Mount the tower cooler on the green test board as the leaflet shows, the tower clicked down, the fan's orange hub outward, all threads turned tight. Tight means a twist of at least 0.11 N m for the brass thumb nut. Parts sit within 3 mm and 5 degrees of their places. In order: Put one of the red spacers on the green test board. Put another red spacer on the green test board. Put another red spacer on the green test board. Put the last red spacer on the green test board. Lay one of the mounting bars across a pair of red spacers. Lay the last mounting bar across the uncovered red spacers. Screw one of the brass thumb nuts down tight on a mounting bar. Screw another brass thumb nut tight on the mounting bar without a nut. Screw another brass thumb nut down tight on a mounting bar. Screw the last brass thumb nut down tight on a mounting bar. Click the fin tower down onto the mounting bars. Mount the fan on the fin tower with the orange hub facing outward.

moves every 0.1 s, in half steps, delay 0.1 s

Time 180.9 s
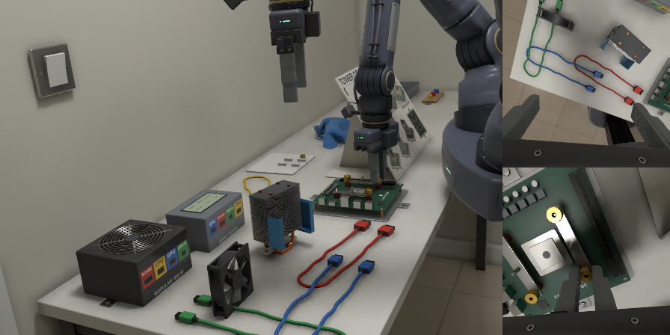C517 R565611558500600500582500557014e580478576 L515539473500600500520500598110e591464458

R501498502500624500500
R501498502502624499500e509496464
R501498502502626499500
R501498502500614500510
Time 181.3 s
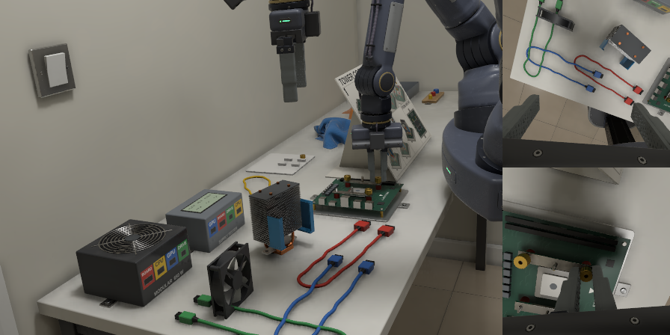C517 R564611558500600500596500471014e582476568 L515539473500600500520500598110e591464458

R501498502501574502509
hold
R502498501500506500500
hold
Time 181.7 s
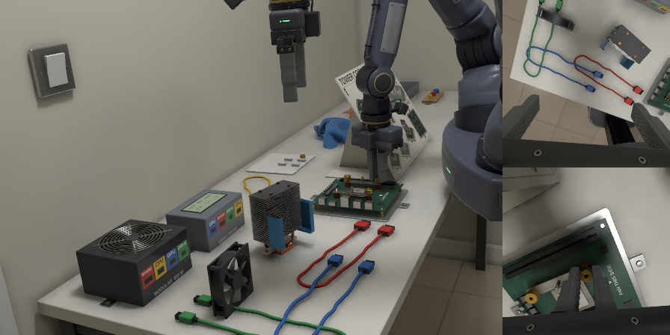C517 R564611558500600500566500425019e584476563 L515539473500600500520500598110e591464458

hold
R502500501500490500500
R502500501500448500500
R502498501500404500500
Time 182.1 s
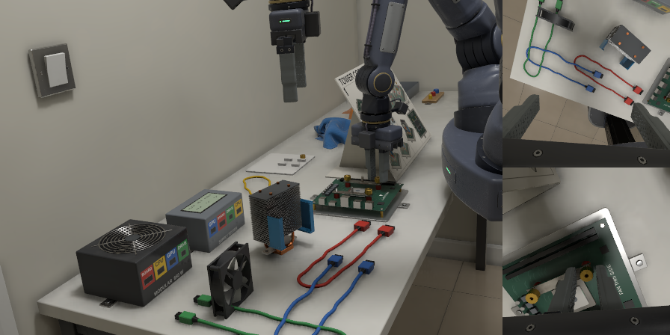C517 R564611558500600500567500426023e584476564 L515539473500600500520500598110e591464458

R502498501500380500500
R502500501500376500500
R502500499500376500500
R502498499500378500500
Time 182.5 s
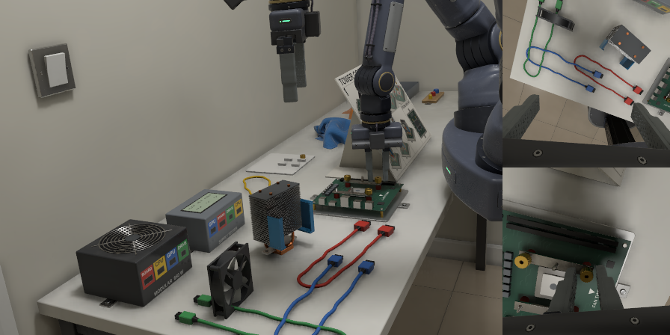C517 R564611558500600500600500495023e582477569 L515539473500600500520500598110e591464458

R502498501500378500500e490506546
R502500501500378500500
R502500501500376500500
R501498502498374501500
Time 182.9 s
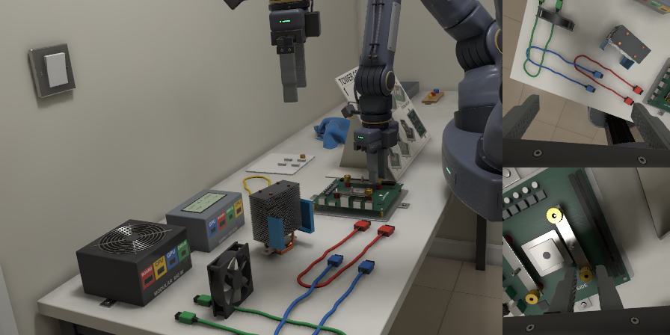C517 R564611558500600500567500574023e580478578 L515539473500600500520500598110e591464458

R502498501500376500500
R502500501500376500500
R502500499500378500500e487522551
R500500500500374500500
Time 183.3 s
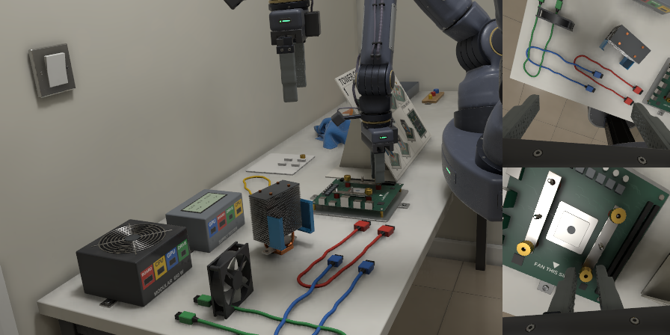C517 R565611558500600500485500599023e578480587 L515539473500600500520500598110e591464458

R500500500500376500500
R502498499500376500500
R502498501500376500500
R504500501500374500500
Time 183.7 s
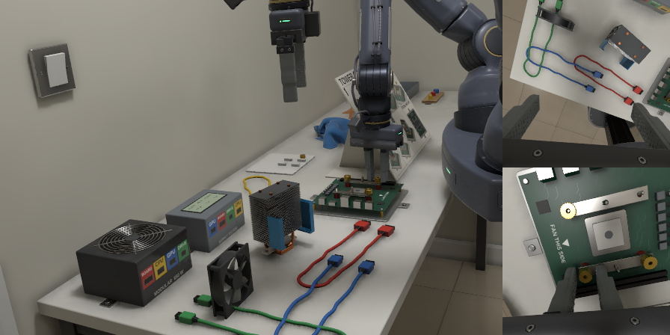C517 R564611558500600500413500550023e576485597 L515539473500600500520500598110e591464458

R502500501500374500500
R502500499500374500500
R502498499500376500500
R502500499500376500500e492524533
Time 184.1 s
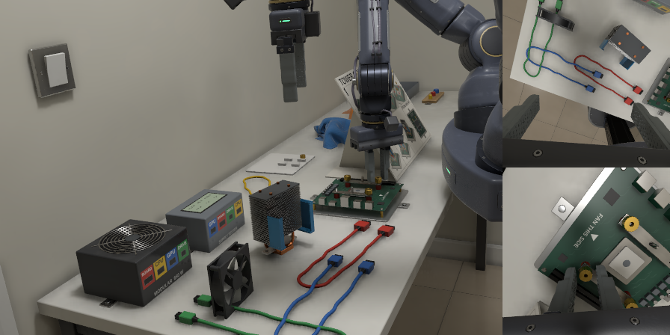C517 R564611558500600500407500463023e575489603 L515539473500600500520500598110e591464458

R502500501500376500500
R502500501500382500487
R502498499500426500500
R502498499500472500500
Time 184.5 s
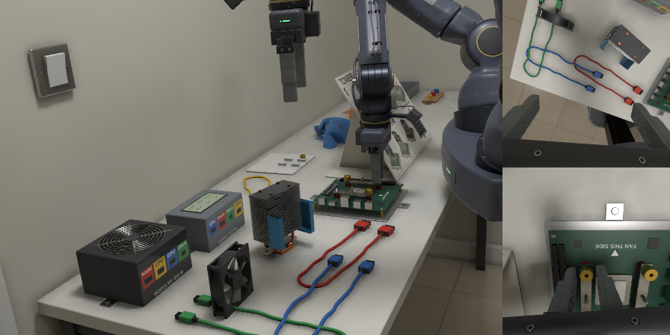C517 R564611558500600500469500405023e573493609 L515539473500600500520500598110e591464458

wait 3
R502500501500500500495
hold
hold
R502500501500550500500
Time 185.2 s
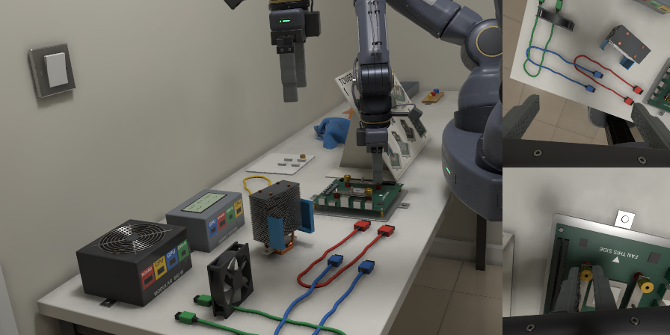C517 R564611558500600500481500402014e573494609 L515539473500600500520500598110e591464458

R502500501500600500500
R502500501500622500500
R502500501500624500500e503484479
R502500501500626500500
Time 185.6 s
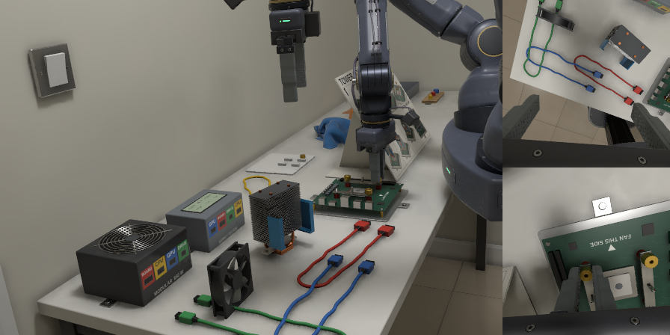C517 R564611558500600500432500427014e574491606 L515539473500600500520500598110e591464458

R502500499500626500500
R502500499500624500500
R502500499500624500500
R500500500500624500504
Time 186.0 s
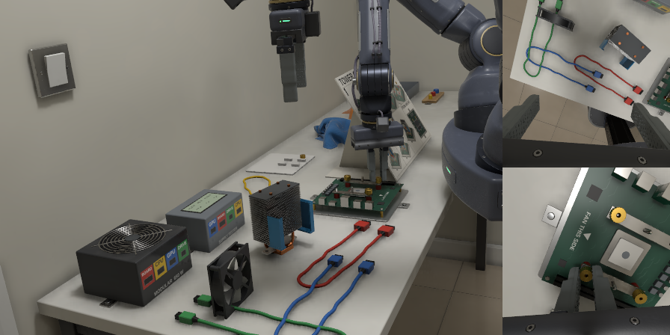C517 R564611558500600500400500508014e575487600 L515539473500600500520500598110e591464458

R500500500500624500500e506484467
R500498500500628500500
R500498500500626500500
R500498500500626500500
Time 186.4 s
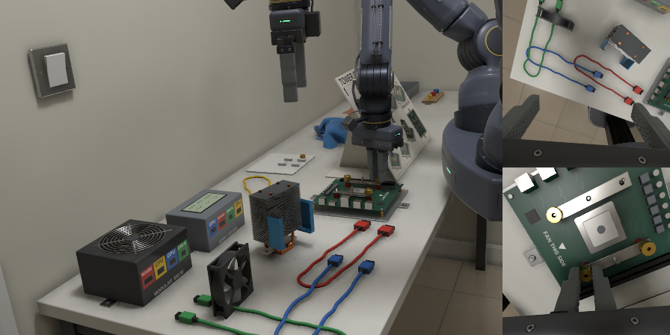C517 R565611558500600500443500582014e577483593 L515539473500600500520500598110e591464458

R501498502500624500500
R501498502500626500500
R501498502502626499500
R501498502502624499500e510488454
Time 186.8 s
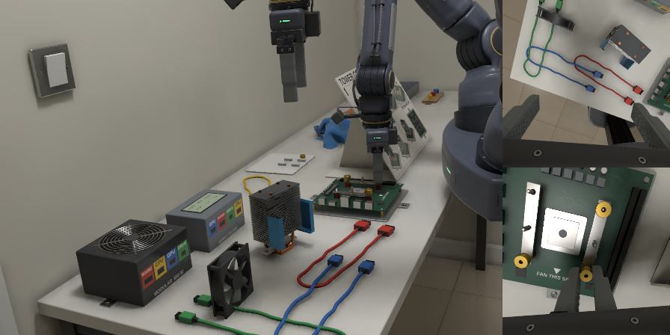C517 R565611558500600499529501596014e579479584 L515539473500600500520500598110e591464458

R501498502501624502500
R501498502501624502500
R501498502502624499500
R501498502502622499500e509496464
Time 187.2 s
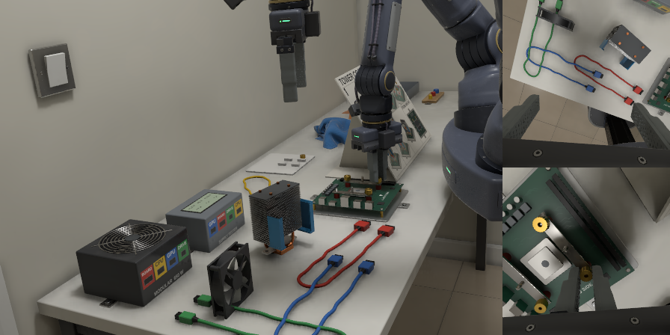C517 R564611558500600499593500536014e581477574 L515539473500600500520500598110e591464458

R501498502500626500500
R501498502501624502500
R501498502501616502510
R501498502500574500509
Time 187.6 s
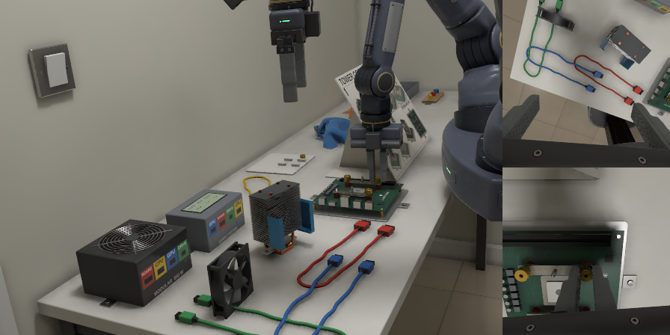C517 R564611558500600500587499451014e583476566 L515539473500600500520500598110e591464458

R501498502500530500500
hold
hold
hold
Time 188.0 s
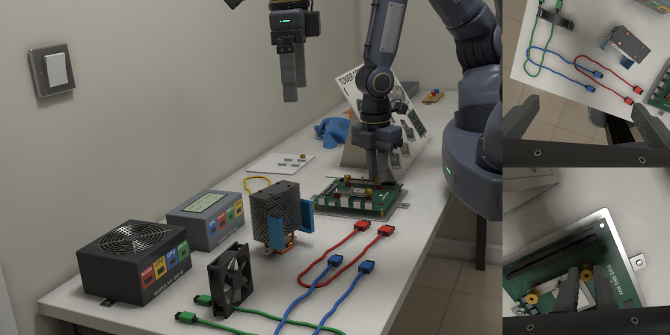C517 R564611558500600499566500424023e584476564 L515539473500600500520500598110e591464458

R504500501500490500500
R504500501500450500500
R504500501500408500500
R502500501500384500500
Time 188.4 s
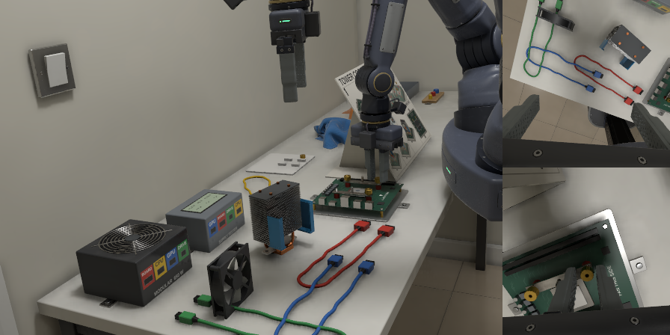C517 R564611558500600500575500434023e584476564 L515539473500600500520500598110e591464458

R502498501500378500500
R502498499500382500500
R502498499500380500500e490506540
R502500501500380500500
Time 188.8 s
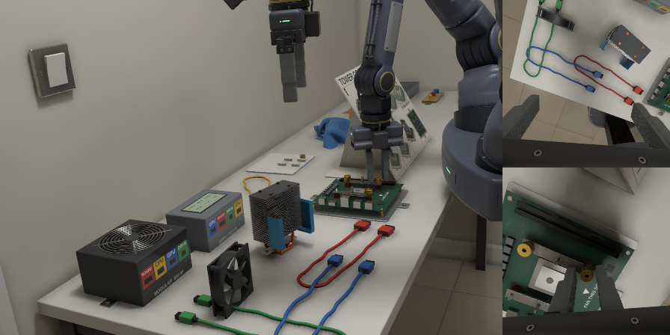C517 R564611558500600500599500514023e582477571 L515539473500600500520500598110e591464458

R501500502500378500500
R502500501500380500500
R502498499498380501500e487512551
R502498501500382500500
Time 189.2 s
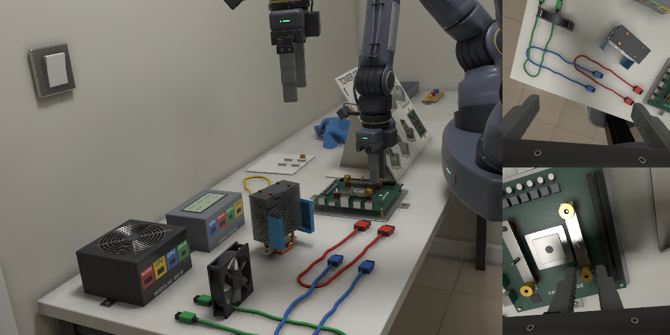C517 R564611558500600500554500584023e580478579 L515539473500600500520500598110e591464458

R501500502500380500500
R502500499500380500500
R502500499500380500500e489522551
R502498501500378500500
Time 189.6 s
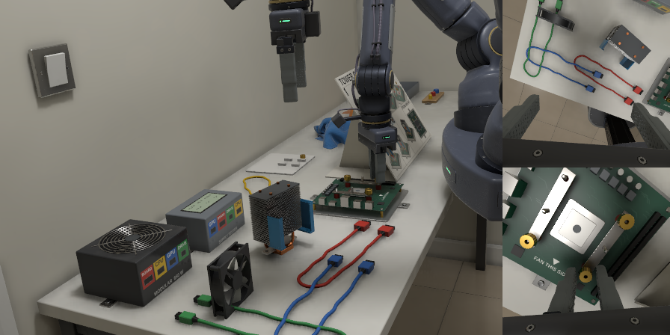C517 R564611558500600500472500596023e577481589 L515539473500600500520500598110e591464458

R502500501500378500500
R502500501500378500500
R502500499500386500487
R502498499500430500500
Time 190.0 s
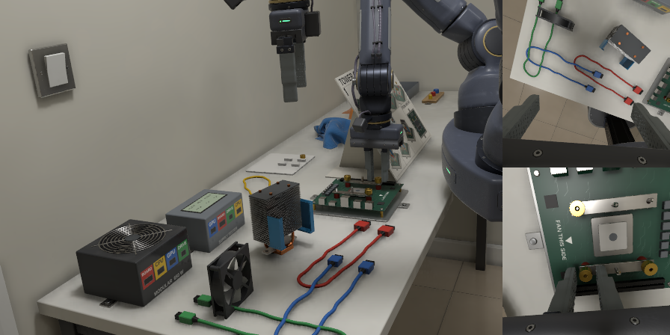C517 R564611558500600500408500539023e576486598 L515539473500600500520500598110e591464458

R502498499500470500500
hold
hold
hold
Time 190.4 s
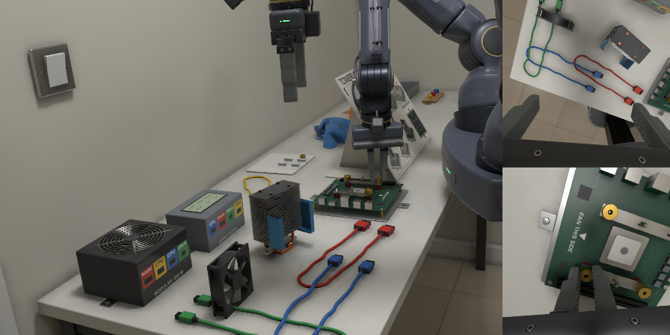C517 R564611558500600500400500509014e575487600 L515539473500600500520500598110e591464458

R501500502500500500495
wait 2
R501500502500546500500
R501500502500592500500
R501500502501614502500
R501500502501618502500e506482467
